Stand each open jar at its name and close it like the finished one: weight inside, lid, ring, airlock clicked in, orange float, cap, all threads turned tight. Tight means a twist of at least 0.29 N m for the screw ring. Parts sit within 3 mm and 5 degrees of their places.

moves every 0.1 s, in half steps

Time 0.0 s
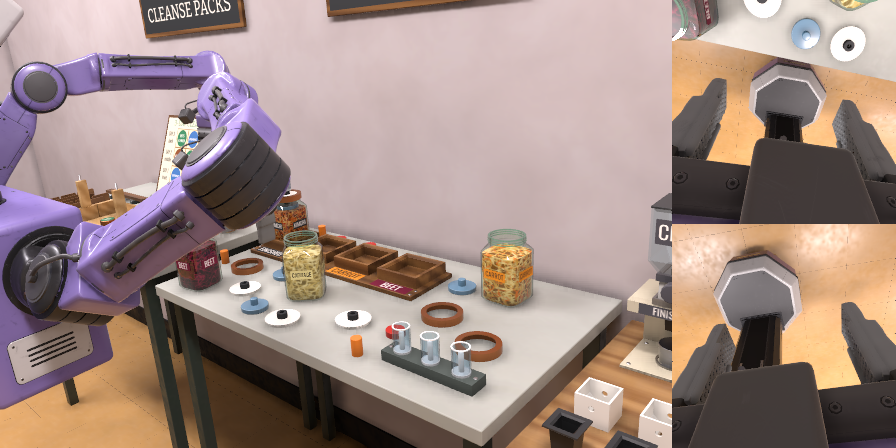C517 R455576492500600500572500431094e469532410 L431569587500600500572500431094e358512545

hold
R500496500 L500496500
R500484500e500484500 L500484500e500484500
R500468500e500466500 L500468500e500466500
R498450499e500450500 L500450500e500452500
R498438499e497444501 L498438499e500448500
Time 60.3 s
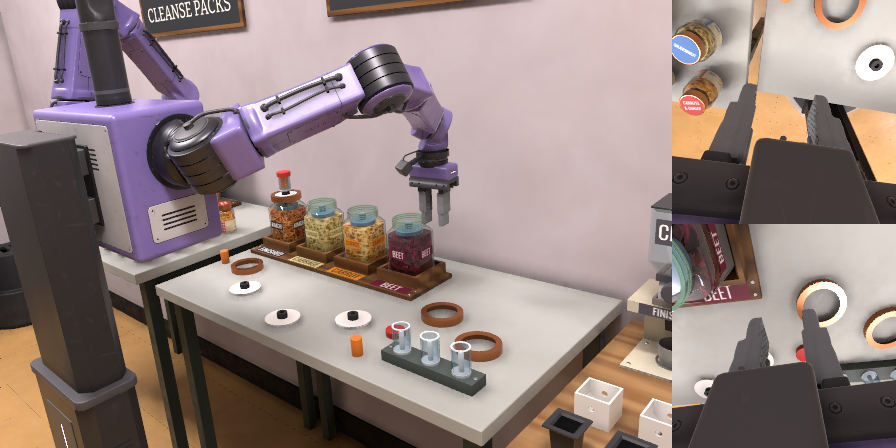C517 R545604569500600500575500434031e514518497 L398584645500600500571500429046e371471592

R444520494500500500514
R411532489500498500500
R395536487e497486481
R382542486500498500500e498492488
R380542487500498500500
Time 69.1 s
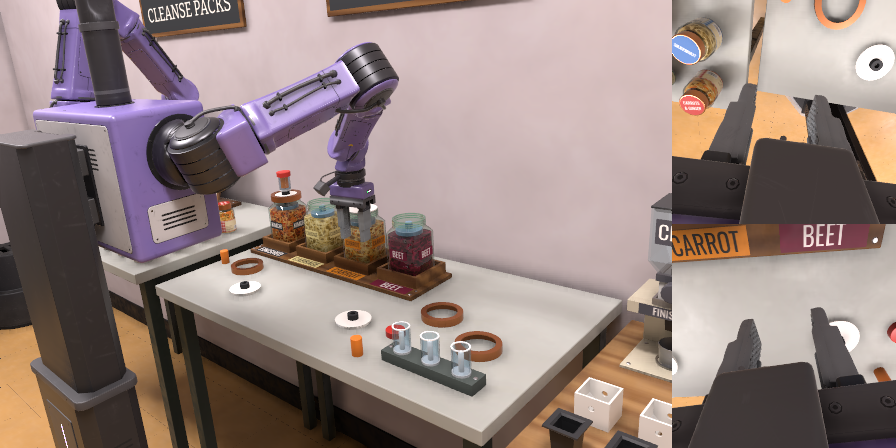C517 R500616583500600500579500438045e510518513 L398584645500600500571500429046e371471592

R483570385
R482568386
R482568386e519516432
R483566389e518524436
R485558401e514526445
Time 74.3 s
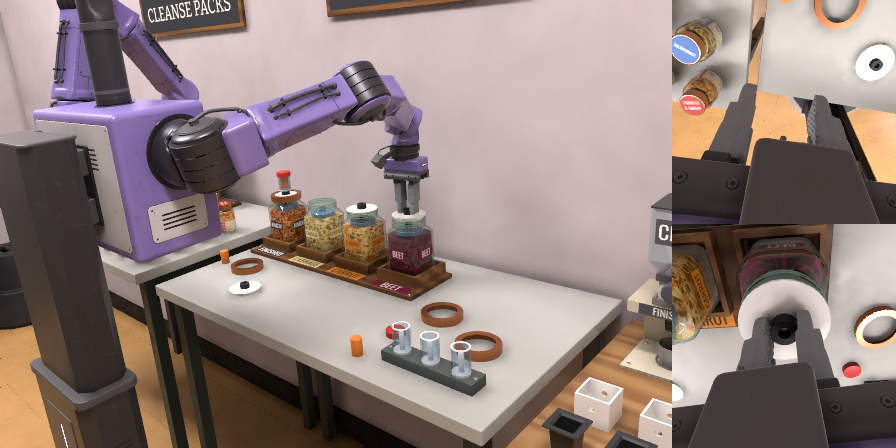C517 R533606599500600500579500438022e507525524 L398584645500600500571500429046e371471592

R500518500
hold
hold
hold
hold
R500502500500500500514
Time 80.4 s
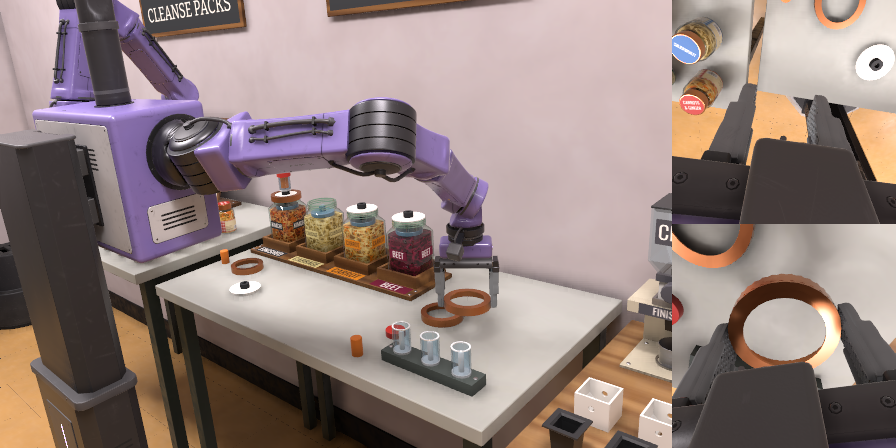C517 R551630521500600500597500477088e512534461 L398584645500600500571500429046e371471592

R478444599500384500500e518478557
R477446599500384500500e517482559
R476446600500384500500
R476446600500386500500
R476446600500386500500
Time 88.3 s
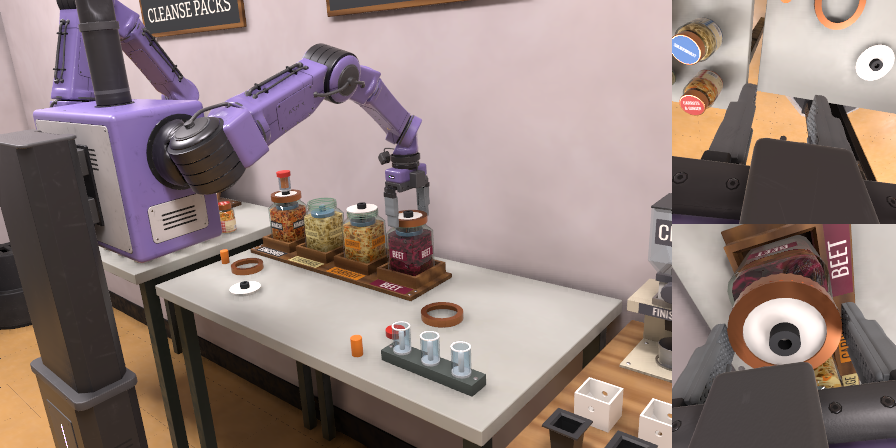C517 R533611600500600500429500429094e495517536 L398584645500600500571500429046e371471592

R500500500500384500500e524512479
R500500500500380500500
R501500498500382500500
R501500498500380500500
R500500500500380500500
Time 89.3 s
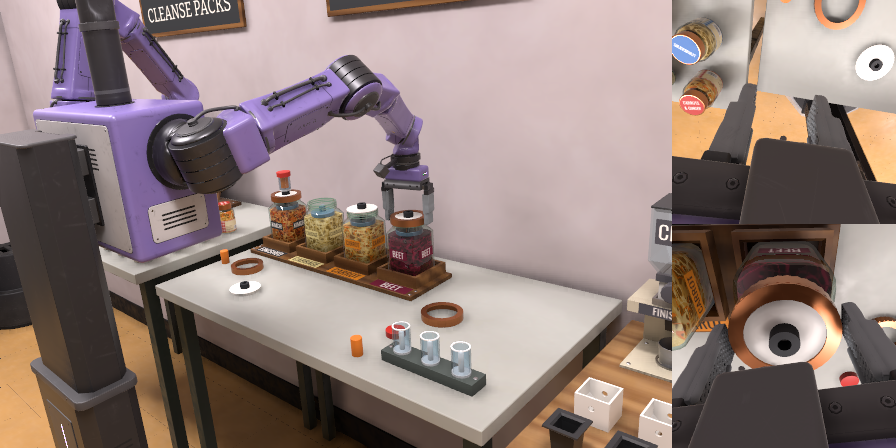C517 R534611599500600500585500448094e503523528 L398584645500600500571500429046e371471592

R500500500500450500500
R498500499500476500500
hold
R498500499500506500493
R498500499500544500504
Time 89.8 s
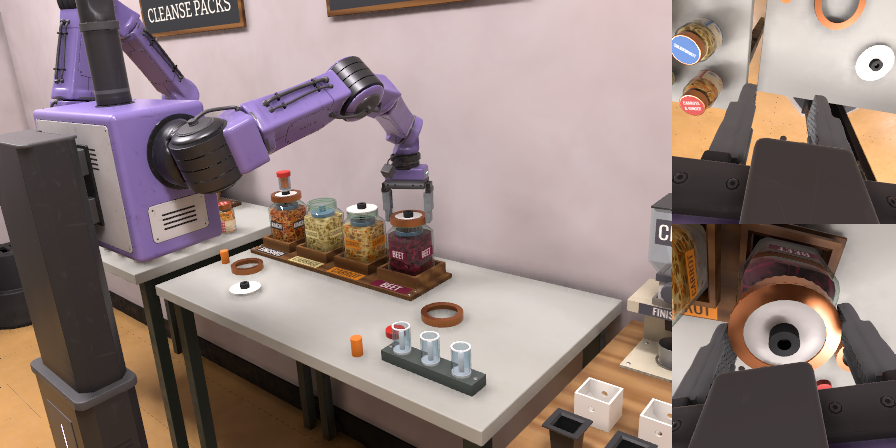C517 R534611600500600500592500461087e504524528 L398584645500600500571500429046e371471592

R498500499500584500500e492490510
R498500499500612500500
R498500499500622500500
R498500499500624500500e486486514
R498500499500624500500
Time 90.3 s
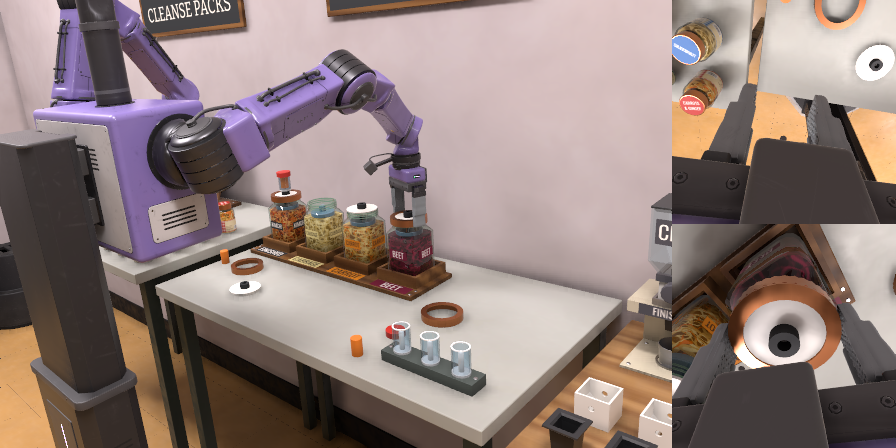C517 R534611599500600500529500404087e501521530 L398584645500600500571500429046e371471592

R498500499500624500500
R497500501500624500500
R497500501500624500500
R497500501500624500500
R497500501500624500500e482490518
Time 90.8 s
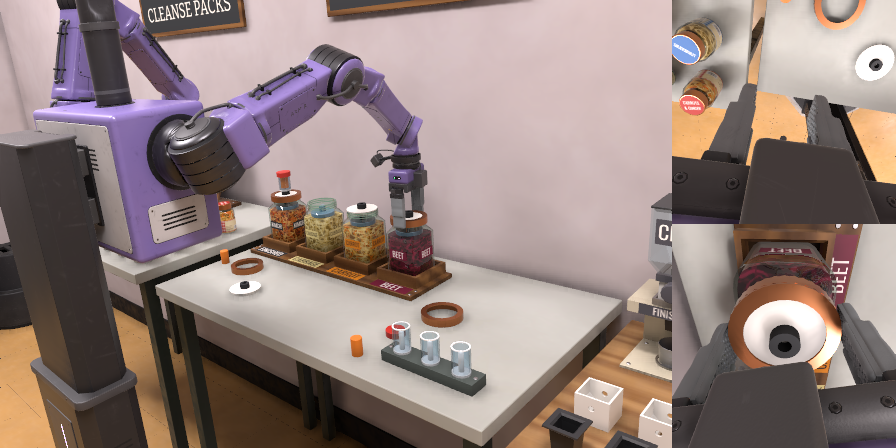C517 R534611599500600500437500422087e496517534 L398584645500600500571500429046e371471591

R497500501498624499500
R499500502500624500500
R499500502500616500500
R499500502500580500500
R502500501500542500500
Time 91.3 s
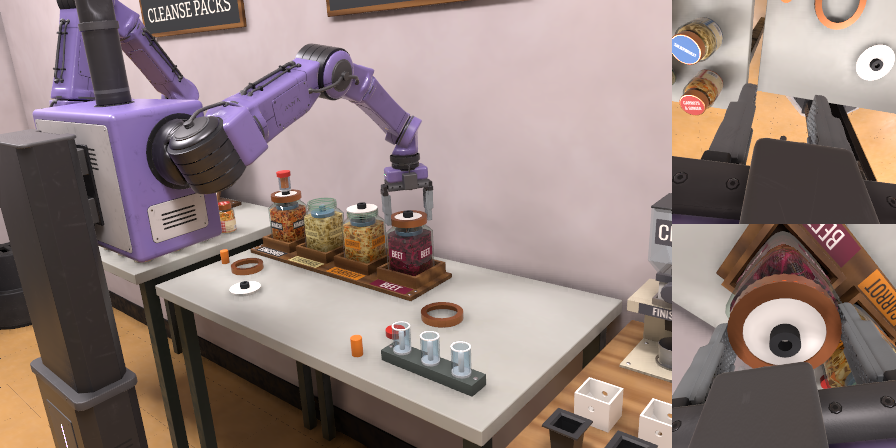C517 R533611599500600500401500487088e492516538 L398584645500600500571500429046e371471592

hold
R501500498
hold
R501500498500506500510
hold
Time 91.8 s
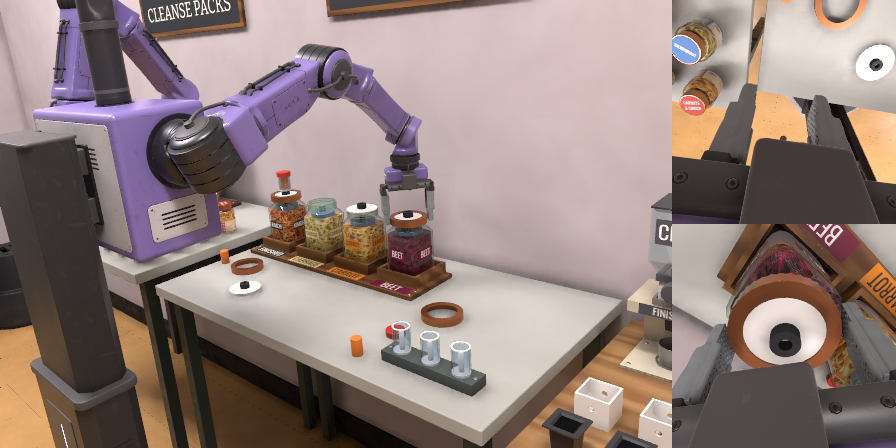C517 R533611600500600500400500493094e492516539 L398584645500600500571500429046e371471592

hold
hold
hold
hold
R500494500
R500476500
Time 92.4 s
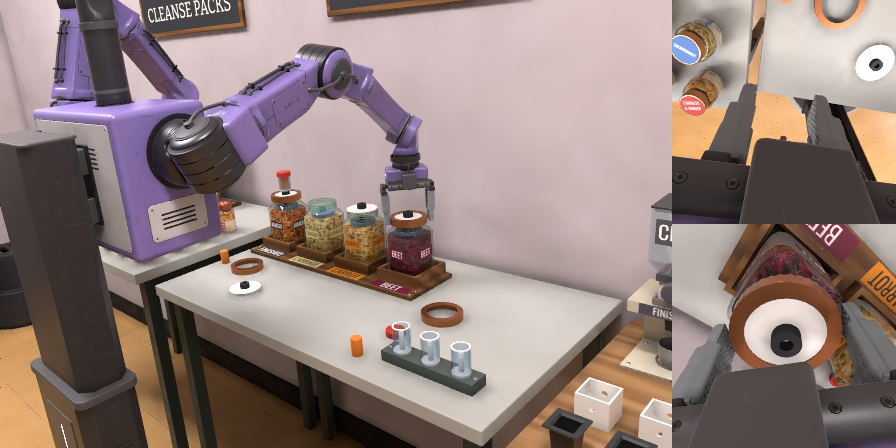C517 R534611599500600500400500495094e492516539 L398584645500600500571500429046e371471592

R501452498
R505432493500492500500
R511428483500480500500
R526454463500456500500e521472459
R539488443500432500500e537484448
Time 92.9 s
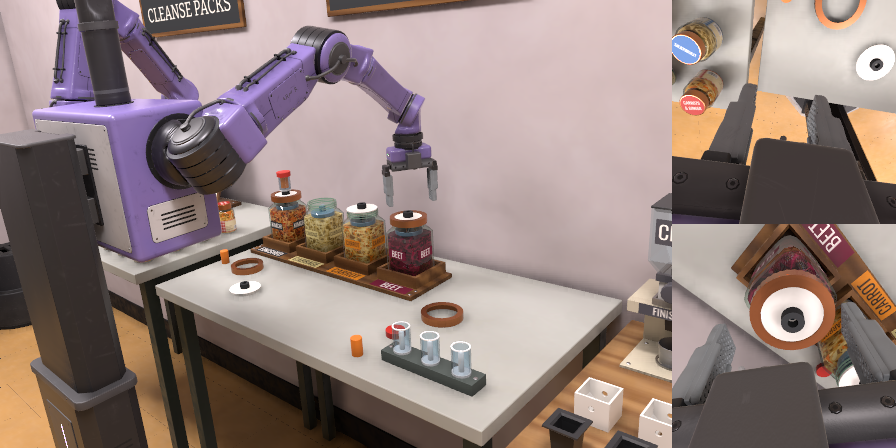C517 R536598595500600500403500478094e492508534 L398584645500600500571500429046e371471592

R546528426500414500500e548500442
R544554419500404500500e550510441
R536572413500402500500e553520440
R528576412500402500500e551524439
R520578411498402499500e548526437
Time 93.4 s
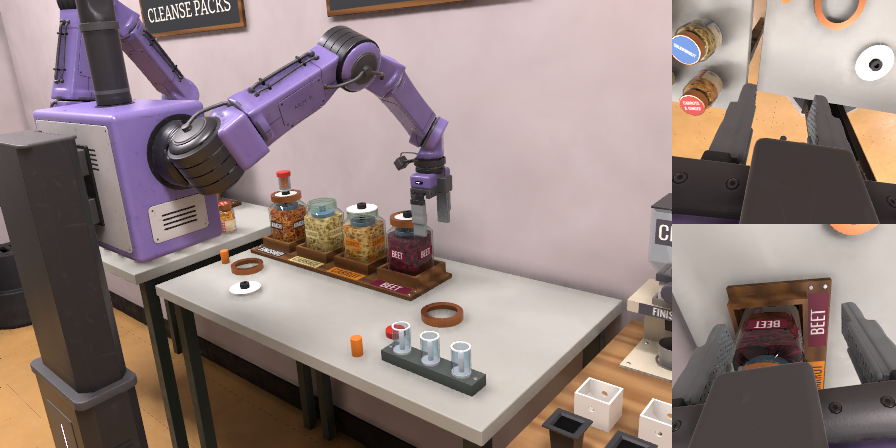C517 R545611577500600500443500418094e503510520 L398584645500600500571500429046e371471592

R513578410498402499500
R505580409500402500500
R499578409500402500500
R493578408500404500500e532532429
R487574412500408500500e527534429
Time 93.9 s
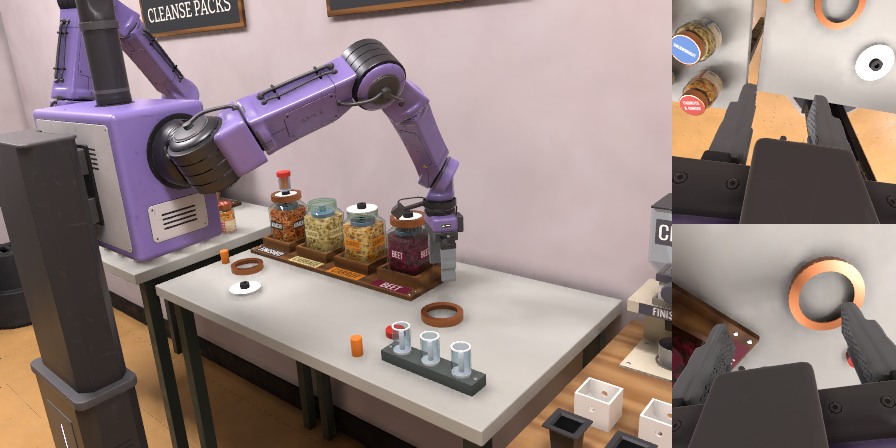C517 R545629556500600500515500401094e512517506 L398584645500600500571500429046e371470592

R484562424500420500500
R481548440500436500500
R487528464500462500500
R494514484
hold
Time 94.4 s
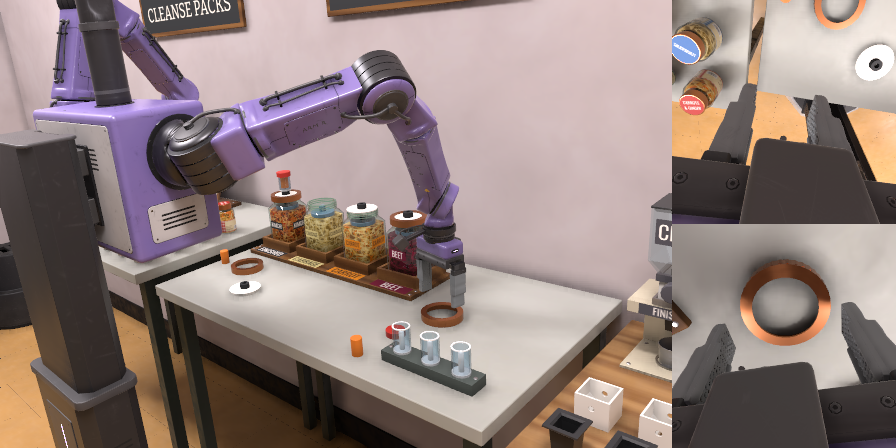C517 R543638546500600500550501413094e515521496 L398584645500600500571500429046e371471592

R500500500498500499500
hold
hold
R501522498
R499546497
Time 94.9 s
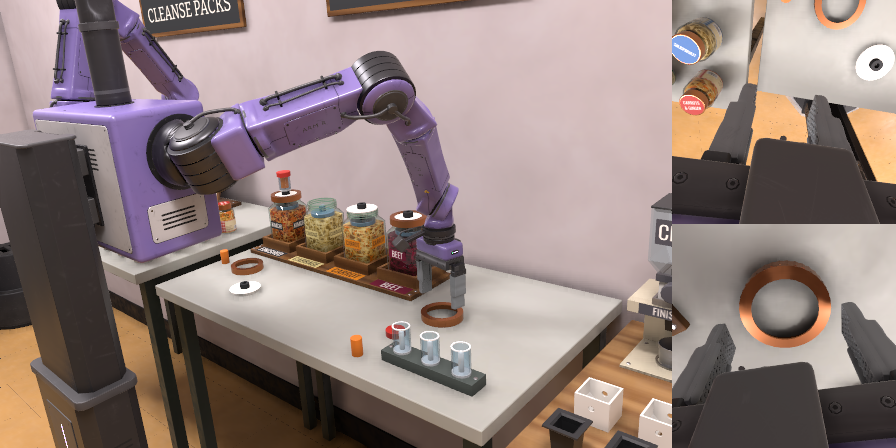C517 R543640546500600500550500413094e515522497 L398584645500600500571500429046e371471592

R499560497
R500554500
R500534500
R500516500
hold
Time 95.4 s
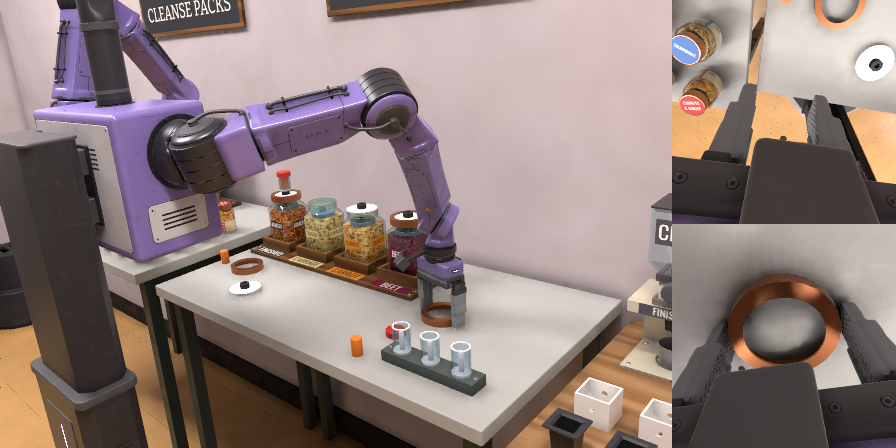C517 R543648546500600500550500413094e516528501 L398584645500600500571500429046e371471592

R500500500500500500488
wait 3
R500500500500500500492
hold
hold
R498472499500498500500e501486483
R497442503500494500500
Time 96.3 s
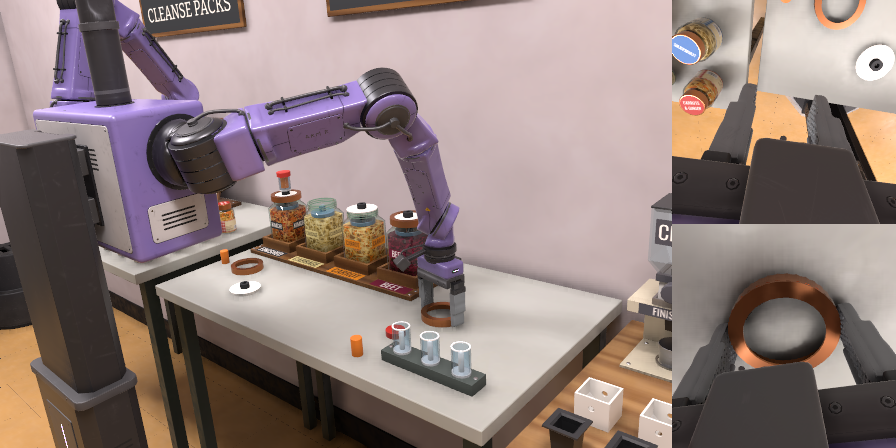C517 R543648546500600500550500413088e516528500 L398584645500600500571500429046e371471592

R492406510500484500500
R482390516500470500500
R473384530500448500500
R463388543499430502500e485452468
R455398555499410502500e489468480
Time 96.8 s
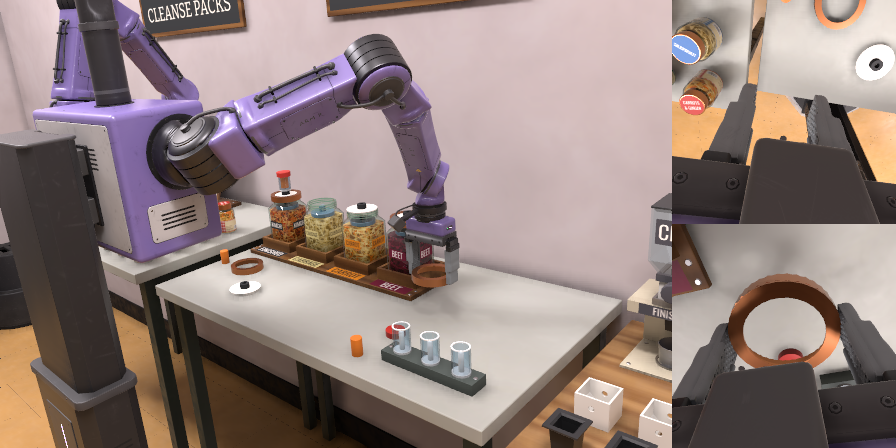C517 R538624551500600500573500431088e513514493 L398584645500600500571500429046e371471592

R450410564499398502500e492480492
R448422569500388500500e494488508
R449434572500386500500e497496518
R452446573500386500500e499502528
R454454574500386500500e501508535
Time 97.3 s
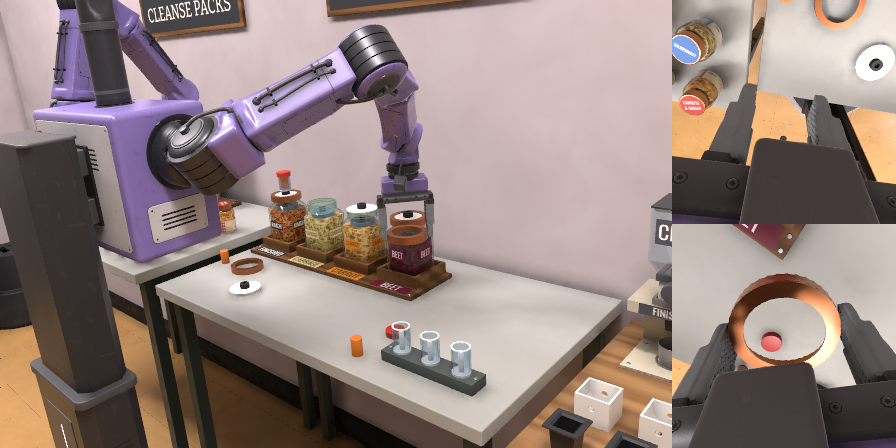C517 R527607566500600500600500509088e511512494 L398584645500600500571500429046e371471592

R456462575500386500500e500512541
R458466576500386500500e499516545
R462470577500386500500e498520551
R463472580502386501500e497522555
R464474581502386501500e495526559
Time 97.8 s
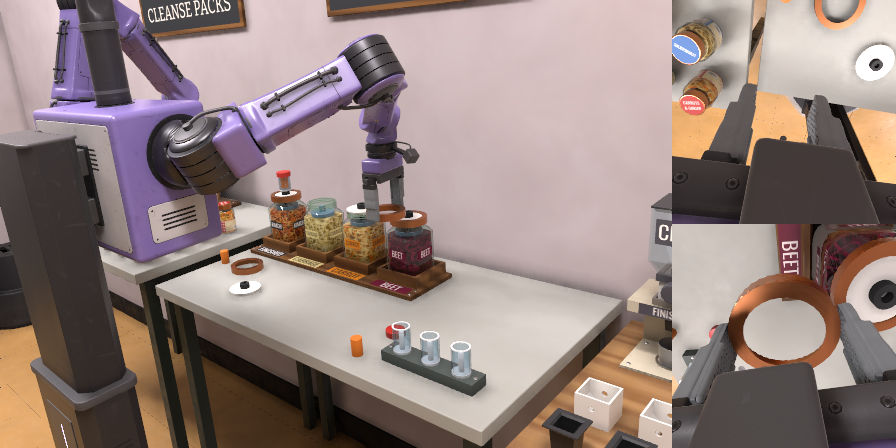C517 R518599583500600499555501583088e511515505 L398584645500600500571500429046e371471591

R466476581502386501500
R471476581500386500500
R473476582501384498500
R474476583503384499500e481534568
R476476583502386501500e476538568
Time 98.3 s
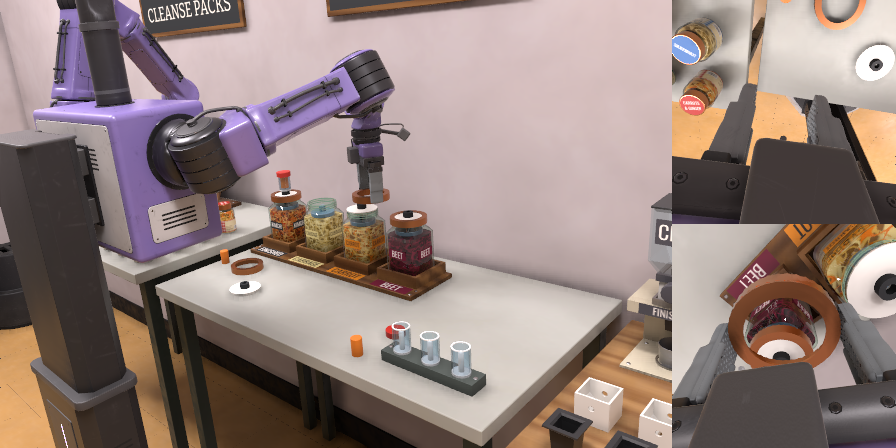C517 R511594602500600499469501595088e508521520 L398584645500600500571500429046e371471592

R480482585502386501500e469544574
R482490586502386501500
R486508587503386499500
R487526583503394499500
R491546563501420498500
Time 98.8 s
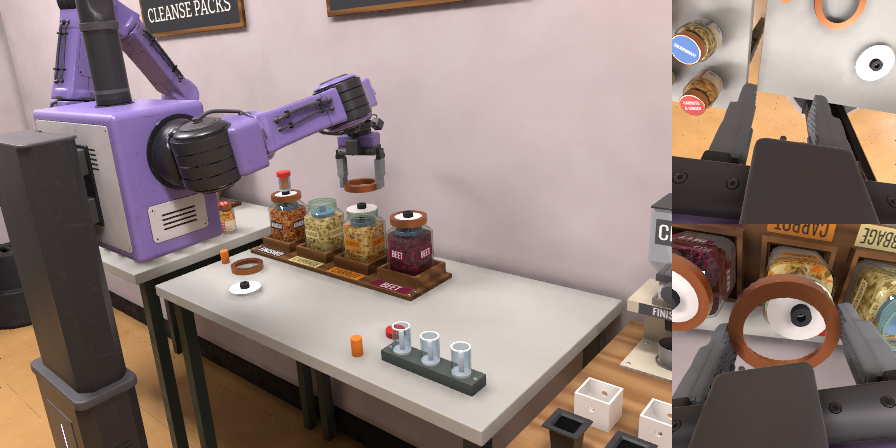C517 R507593621499600500407499537088e498532538 L398584645500600500571500429046e371471591

R495558539501450498500
R499544517501476498500
hold
R502504501
hold
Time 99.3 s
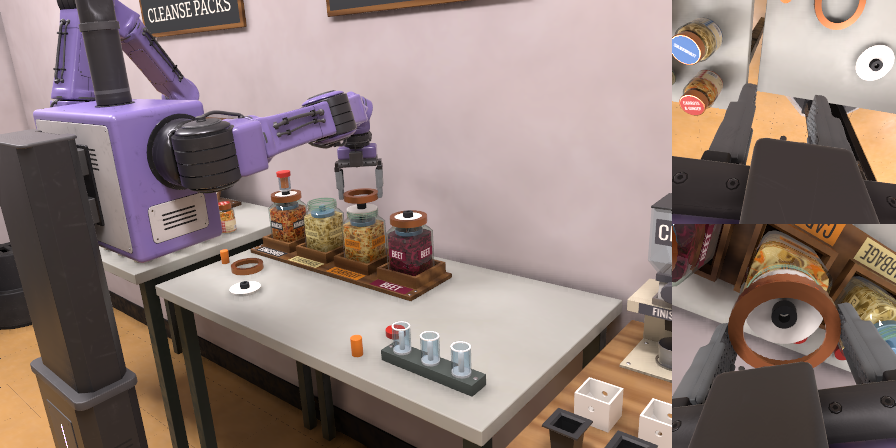C517 R507601626500600500401500514088e492538544 L398584645500600500571500429046e371471592

hold
R502520501
R502540501
R502546501
R500534500
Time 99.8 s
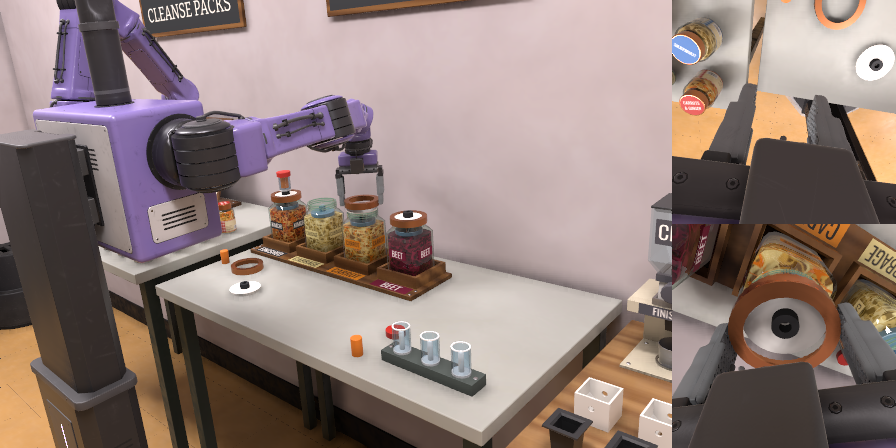C517 R507606626500600499401500515088e491540545 L398584645500600500571500429046e371471592

R500520500
hold
hold
hold
R500504500
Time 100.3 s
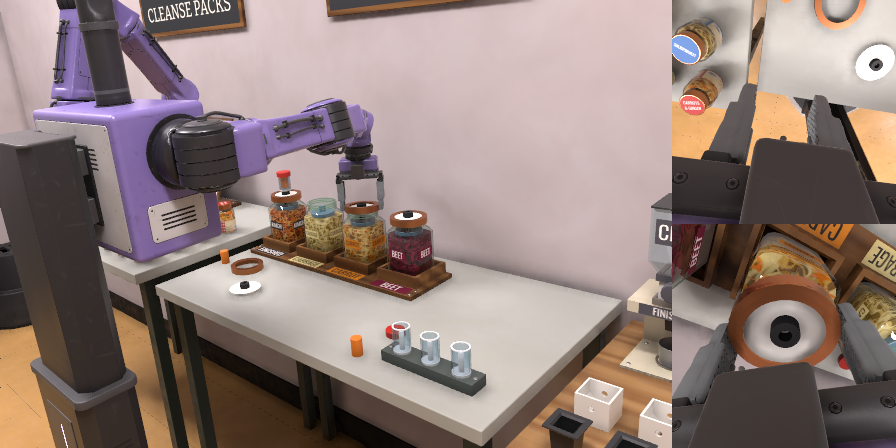C517 R507609626500600500401500515088e491541545 L398584645500600500571500429046e371471592

R500506500500506500500
R500508500500530500500e500508496
R500506500500562500504
R500502500500594500500
R500502500500612500500
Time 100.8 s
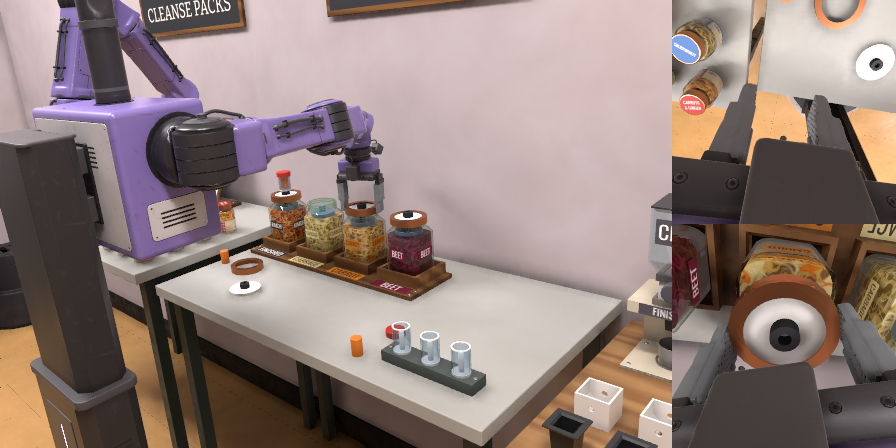C517 R507610626500600500415500553087e491542545 L398584645500600500571500429046e371470592

R500502500500622500500
R500502500500624500500
R500502500500626500500e498496504
R500502500500626500500
R500502500500626500500
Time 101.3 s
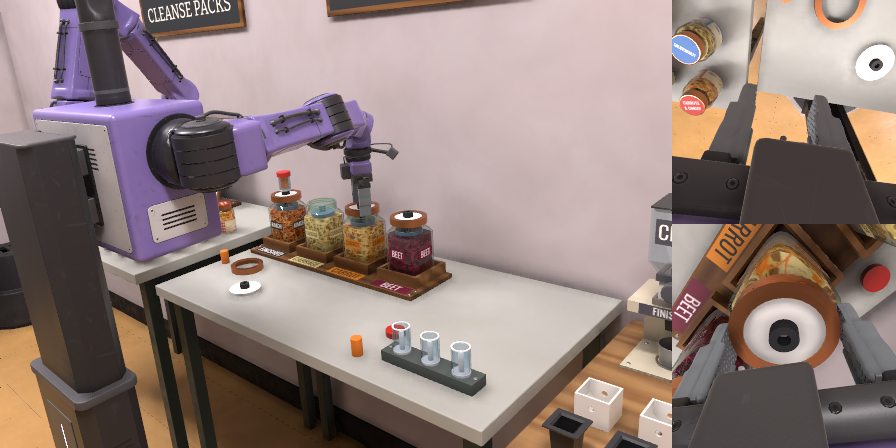C517 R507610626500600500486500599087e491539545 L398584645500600500571500429046e371471592

R500502500500626500500
R500502500500626500500
R500502500500626500500
R500502500500626500500
R500502500500626500500e496492500
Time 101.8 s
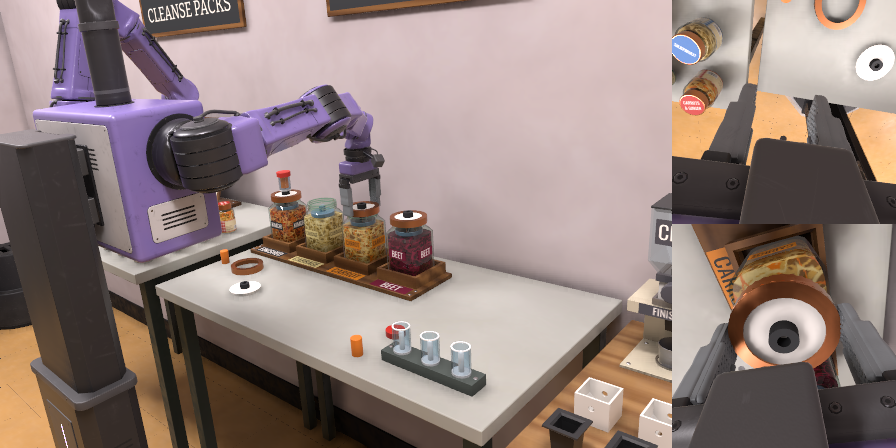C517 R507610626500600500575500567087e489536546 L398584645500600500571500429046e371471592

R500502500500626500500
R500502500500626500500
R500502500500626500500
R500502500500626500500
R500502500500626500500e494494504
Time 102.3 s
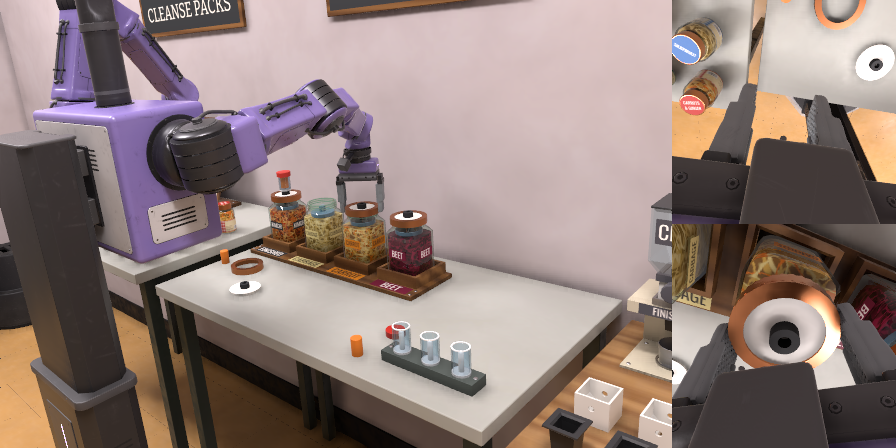C517 R507610626500600500594500465087e487534547 L398584645500600500571500429046e371471591

R500502500500626500500
R500502500500626500500
R500502500500626500500
R500502500500626500500
R500502500500626500500
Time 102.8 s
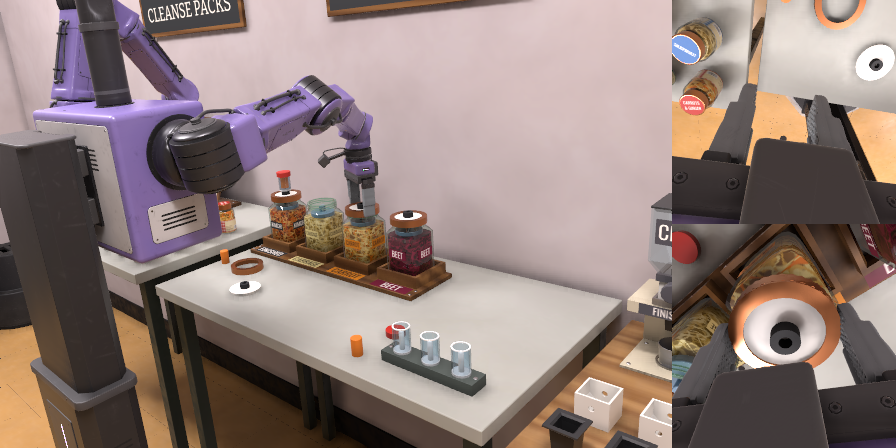C517 R507610626500600500523500403087e485532548 L398584645500600500571500429046e371471591

R500502500500626500500
R500502500500626500500e494496504
R500502500500626500500
R500502500500624500500
R500502500500608500500
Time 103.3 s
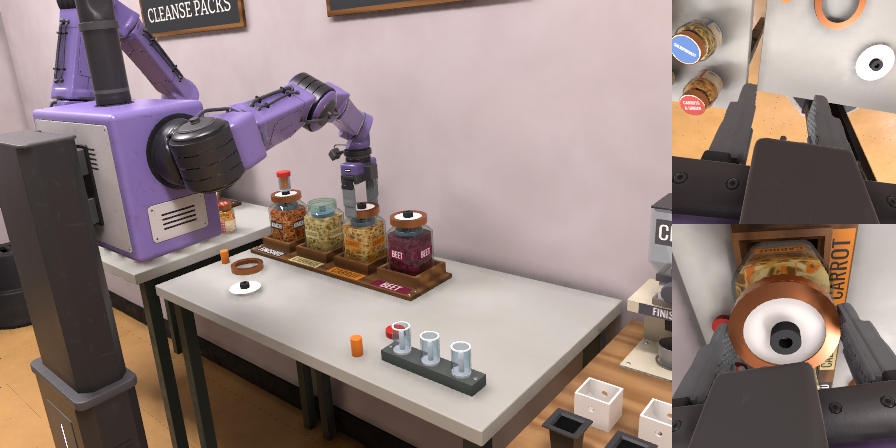C517 R507610626500600500433500426087e483530550 L398584645500600500571500429046e371471592

R500502500500588500500
R500502500500554500500
hold
hold
hold
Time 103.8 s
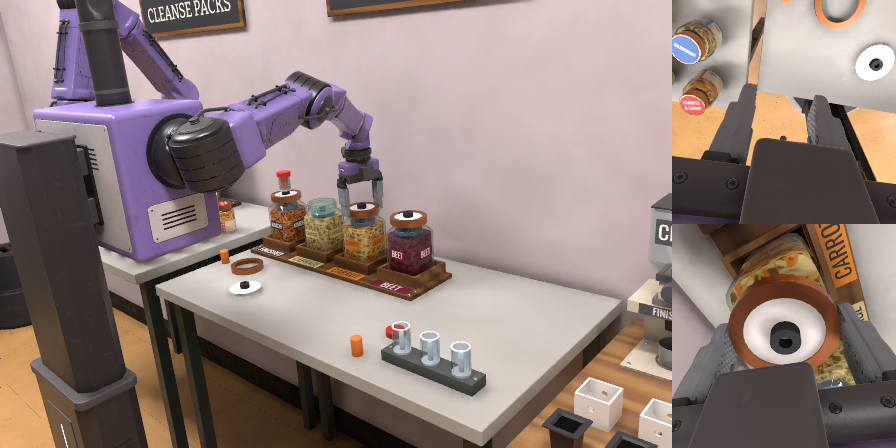C517 R507610626500600500413500451087e482529550 L398584645500600500571500429046e371471592

R500502500500500500510
hold
hold
hold
R500500500500492500500
R500500500500458500500
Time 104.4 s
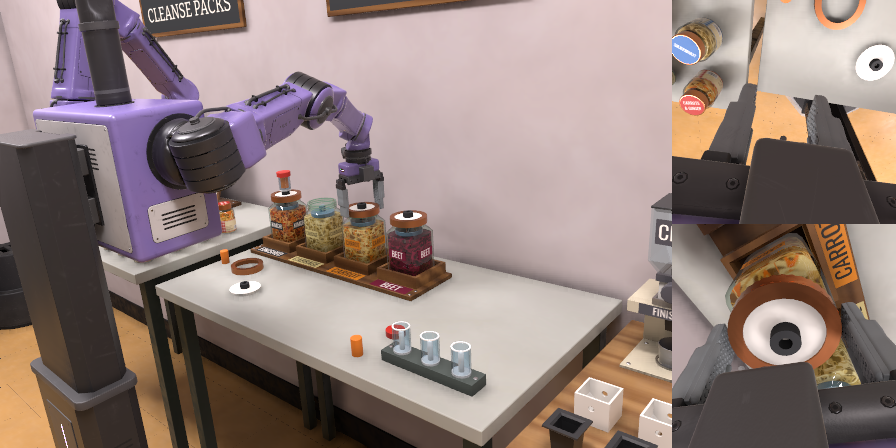C517 R507611626500600500413500450094e482529550 L398584645500600500571500429046e371471592

R500500500500418500500
R503498499500392500500
R500498500500382500500
R501500498500380500500e515508489
R500500500500378500500
